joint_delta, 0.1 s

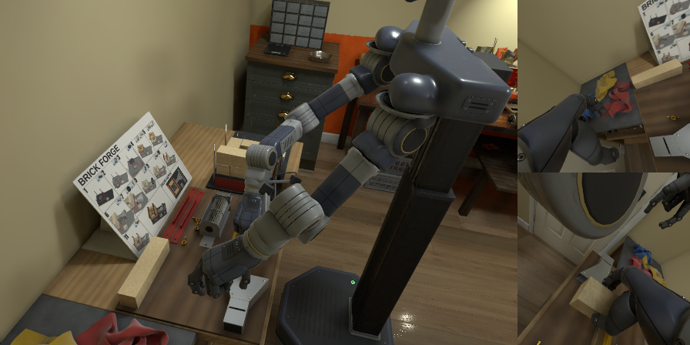R joints -27 54 -59 56 57 -56 -24, 368 284 113, 0 0 -100, -2 100 0, 43, tips 15 18 124, 23 76 125, 5 76 125, -10 42 56, -21 41 52. L joints 33 40 33 100 5 -107 -42, 383 538 254, 0 0 -100, -94 -34 0, 65, tips 15 -7 124, 23 -87 125, 6 -87 126, -10 -40 66, -22 -39 60. Torso joints 669. Base. Camera 276 930 832, 12 -80 -59, -98 -20 8

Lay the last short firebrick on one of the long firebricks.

R564505494609458436597485t504546481i498475493m500477492r500501499l500500500 L500500500501500499500499t500500500i500500500m500500500r500500500l500500500 B500500500
